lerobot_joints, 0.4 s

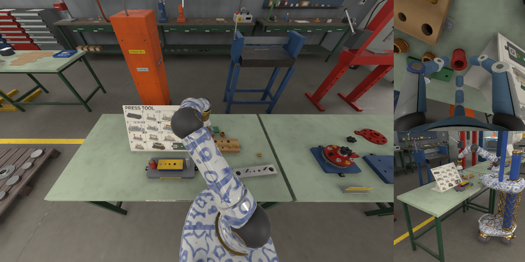R joints -44 54 -49 90 46 58 -106, 565 112 921, 0 0 -100, 5 100 0, 46, tips 0 -31 146, 27 15 146, -27 16 146. Torso joints 582. Base. Head 0 50. Camera 17 151 1603, 65 0 -76, 0 -100 0
{"j1.pos": -44.2, "j2.pos": 53.7, "j3.pos": -49.0, "j4.pos": 90.1, "j5.pos": 45.9, "j6.pos": 57.9, "j7.pos": -106.0, "grip.pos": 33, "thumb_x.pos": 0.0, "thumb_y.pos": -31.2, "thumb_z.pos": 146.4, "index_x.pos": 27.3, "index_y.pos": 15.2, "index_z.pos": 146.2, "middle_x.pos": -26.7, "middle_y.pos": 16.0, "middle_z.pos": 146.0, "t1.pos": 582.4, "forward.pos": 0.0, "left.pos": 0.0, "turn_left.pos": 0.0, "pan.pos": 0.1, "tilt.pos": 49.8}

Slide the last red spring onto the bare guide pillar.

{"j1.pos": -43.4, "j2.pos": 55.1, "j3.pos": -47.4, "j4.pos": 90.4, "j5.pos": 46.8, "j6.pos": 55.8, "j7.pos": -106.6, "grip.pos": 33, "thumb_x.pos": 0.0, "thumb_y.pos": -31.1, "thumb_z.pos": 146.4, "index_x.pos": 26.9, "index_y.pos": 15.0, "index_z.pos": 146.1, "middle_x.pos": -26.8, "middle_y.pos": 16.0, "middle_z.pos": 146.0, "t1.pos": 582.4, "forward.pos": 0.0, "left.pos": 0.0, "turn_left.pos": 0.0, "pan.pos": 0.0, "tilt.pos": 49.8}
